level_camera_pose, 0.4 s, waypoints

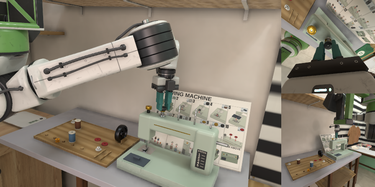R 108 286 842, 0 100 0, 91 0 41, 26. Base. Camera 540, 2 27 96, 100 -6 0
R527572460500600500591500541026 B500500500

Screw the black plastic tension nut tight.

R527571460500600500590500543037
